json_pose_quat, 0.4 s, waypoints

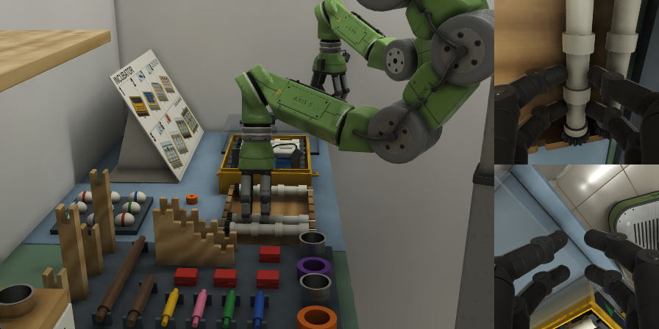R 392 -390 962, 0 0 -100, -97 24 0, 14, tips 18 -15 147, 18 15 147, -18 15 146, -18 -15 146. L 321 205 877, -10 22 -97, -39 89 24, 15, tips 19 16 146, 18 -15 147, -18 -15 147, -18 16 146. Base. Camera -149 1117 1363, 44 -83 -34, -88 -47 -2
{"right": {"position": [0.392, -0.390, 0.962], "rotation": [0.002, 0.617, -0.787, 0.000], "gripper": 0.014, "thumb": [0.018, -0.015, 0.147], "index": [0.018, 0.015, 0.147], "middle": [-0.018, 0.015, 0.146], "ring": [-0.018, -0.015, 0.146]}, "left": {"position": [0.321, 0.205, 0.877], "rotation": [0.025, 0.201, -0.972, -0.120], "gripper": 0.015, "thumb": [0.019, 0.016, 0.146], "index": [0.018, -0.015, 0.147], "middle": [-0.018, -0.015, 0.147], "ring": [-0.018, 0.016, 0.146]}, "base": [0.000, 0.000, 0.000]}

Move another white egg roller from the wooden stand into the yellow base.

{"left": {"position": [0.321, 0.205, 0.893], "gripper": 0.000, "thumb": [0.019, 0.003, 0.142], "index": [0.018, 0.002, 0.139], "middle": [-0.018, 0.000, 0.139], "ring": [-0.018, -0.002, 0.139]}}
